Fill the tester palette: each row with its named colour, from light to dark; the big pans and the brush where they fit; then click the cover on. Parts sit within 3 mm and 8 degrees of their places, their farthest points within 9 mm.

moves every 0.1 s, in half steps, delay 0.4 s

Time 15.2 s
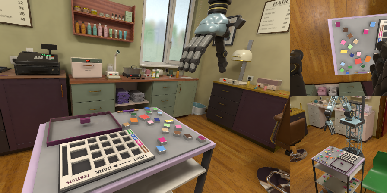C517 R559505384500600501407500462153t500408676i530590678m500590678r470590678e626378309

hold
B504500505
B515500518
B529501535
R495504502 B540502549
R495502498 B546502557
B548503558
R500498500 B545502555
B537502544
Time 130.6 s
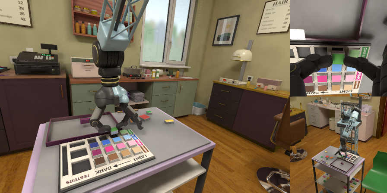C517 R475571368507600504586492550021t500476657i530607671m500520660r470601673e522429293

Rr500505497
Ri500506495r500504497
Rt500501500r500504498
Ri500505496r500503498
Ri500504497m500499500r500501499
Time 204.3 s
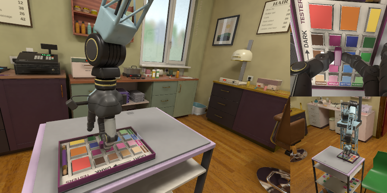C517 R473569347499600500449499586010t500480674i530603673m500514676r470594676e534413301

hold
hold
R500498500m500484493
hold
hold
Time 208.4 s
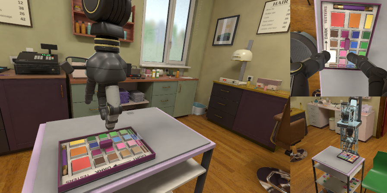C517 R476544339499600501450499586036t500470676i530623659m500529678r470624657e547396292

hold
hold
hold
hold
hold
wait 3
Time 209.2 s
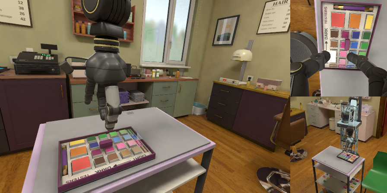C517 R476544339499600501450499586036t500470676i530623659m500529678r470624657e547396292

hold
hold
hold
hold
hold
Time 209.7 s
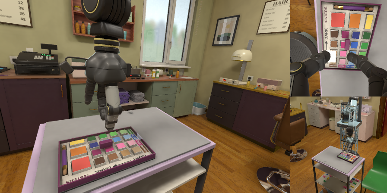C517 R476544339499600501450499586036t500470676i530623659m500529678r470624657e547396292

done
